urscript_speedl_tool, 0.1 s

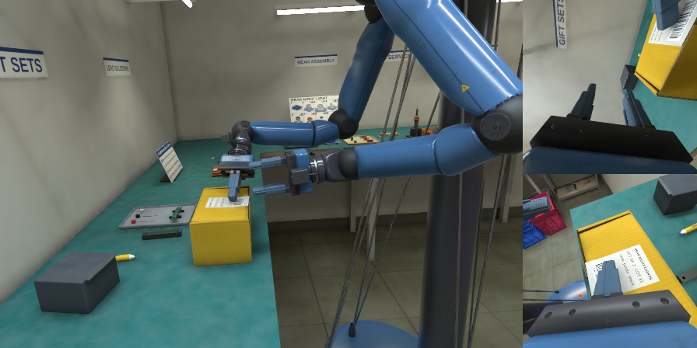R -96 317 910, -14 64 -75, -98 0 18, 0. L -25 232 778, -100 9 -4, 9 100 0, 50. Base. Camera 449, -2 28 96, 100 6 0

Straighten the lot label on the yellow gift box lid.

speedl(in_tool([0.031, -0.029, -0.042, 0.00, 0.00, 0.00]), a=5) # right
rq_move(255) # right
speedl(in_tool([0.000, 0.000, 0.000, 0.00, 0.00, 0.00]), a=5) # left
rq_move(120) # left
set_base([0.000, 0.000, 0.00])
